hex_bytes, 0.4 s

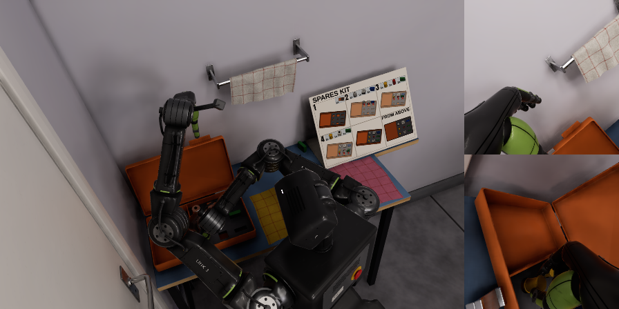R -266 1094 729, 12 98 15, -79 0 61, 8, tips 15 31 124, 16 62 125, 7 46 63, -10 42 56, -22 42 51. L -218 681 873, -4 94 34, 13 34 -93, 96, tips 15 12 123, 21 -106 124, 4 -106 125, -13 -107 122, -28 -104 102. Base. Camera 1152, -10 69 71, 99 15 0

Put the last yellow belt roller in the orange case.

809804837800800800FFF800800800800800800800800800800800800800800800800800800800800800000800800800800800800800800800800800800800800800800800800
